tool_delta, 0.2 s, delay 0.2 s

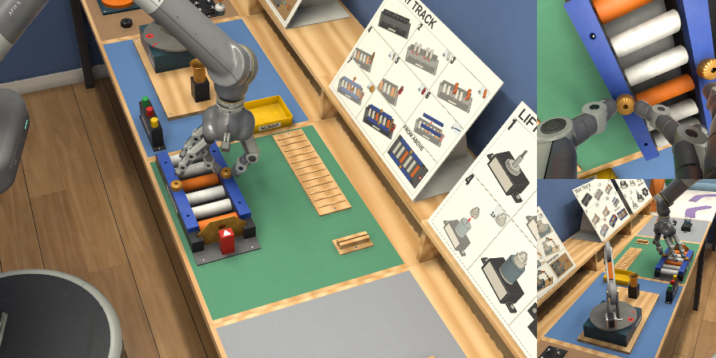R -80 1160 1283, -7 100 0, -99 -7 9, 20, tips 0 -24 176, 30 100 174, 0 20 178, -30 100 174. Base. Camera 1238, 1 68 73, 100 -1 0

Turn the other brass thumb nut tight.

R500501500500502472507t500495500i500500500m500504500r500500499 B500500500
